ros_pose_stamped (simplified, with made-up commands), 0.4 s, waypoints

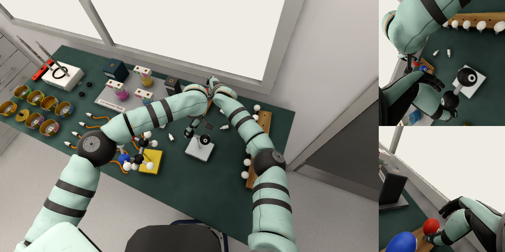R 733 -162 82, 30 29 -91, 95 -8 29, 47, tips 13 10 105, 18 70 106, 4 69 105. L 496 -85 164, -33 45 -83, -76 40 51, 49, tips 13 -8 105, 18 -70 105, 4 -70 105. Base. Camera 148 -155 850, 46 10 -88, -2 -99 -13
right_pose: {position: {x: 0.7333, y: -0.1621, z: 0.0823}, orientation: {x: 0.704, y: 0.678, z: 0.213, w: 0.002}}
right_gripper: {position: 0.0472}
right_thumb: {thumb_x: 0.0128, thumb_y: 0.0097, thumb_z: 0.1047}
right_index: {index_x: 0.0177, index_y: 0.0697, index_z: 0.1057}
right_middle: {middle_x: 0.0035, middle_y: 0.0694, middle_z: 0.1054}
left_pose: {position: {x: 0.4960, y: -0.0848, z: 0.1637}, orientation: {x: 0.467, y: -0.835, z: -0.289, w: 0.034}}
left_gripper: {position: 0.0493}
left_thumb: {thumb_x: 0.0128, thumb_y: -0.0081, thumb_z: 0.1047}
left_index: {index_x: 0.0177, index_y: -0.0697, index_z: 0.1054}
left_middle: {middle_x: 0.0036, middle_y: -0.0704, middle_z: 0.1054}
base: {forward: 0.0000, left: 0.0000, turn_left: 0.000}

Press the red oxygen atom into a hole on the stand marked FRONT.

right_pose: {position: {x: 0.7361, y: -0.1592, z: 0.0671}, orientation: {x: 0.701, y: 0.681, z: 0.212, w: 0.005}}
right_gripper: {position: 0.0337}
right_thumb: {thumb_x: 0.0129, thumb_y: 0.0165, thumb_z: 0.1047}
right_index: {index_x: 0.0177, index_y: 0.0632, index_z: 0.1057}
right_middle: {middle_x: 0.0036, middle_y: 0.0614, middle_z: 0.1054}
left_pose: {position: {x: 0.4911, y: -0.0795, z: 0.1510}, orientation: {x: 0.467, y: -0.835, z: -0.289, w: 0.034}}
left_gripper: {position: 0.0361}
left_thumb: {thumb_x: 0.0129, thumb_y: -0.0135, thumb_z: 0.1047}
left_index: {index_x: 0.0177, index_y: -0.0617, index_z: 0.1054}
left_middle: {middle_x: 0.0036, middle_y: -0.0624, middle_z: 0.1054}
base: {forward: 0.0000, left: 0.0001, turn_left: 0.000}
